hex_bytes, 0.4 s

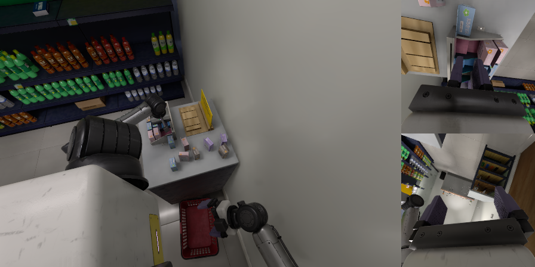R 29 654 17, -74 68 -1, 41 44 -80, 94. L -207 731 475, 0 100 -1, -96 0 -28, 22. Base. Head 74 60. Camera 895, 0 87 50, 100 0 0

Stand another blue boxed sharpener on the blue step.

800800800800800800000A376AE933800800800C48800800800800800
